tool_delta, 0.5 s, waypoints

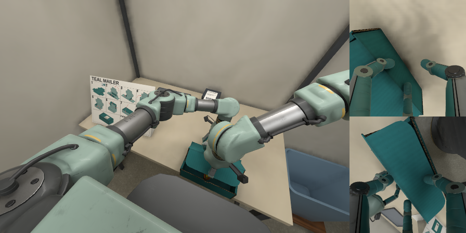R 154 491 231, 12 96 26, -99 14 -6, 66, tips 0 -40 147, 37 22 147, -35 20 147. L 200 606 364, -8 99 -15, 42 17 89, 60, tips 0 38 146, 33 -19 147, -33 -19 147. Base. Camera 676, 0 73 68, 100 0 0

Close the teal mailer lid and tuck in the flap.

R509504547512480500479t500506499i492494499m509496498 L500500500500500500499t500500500i500500500m500500500 B500500500
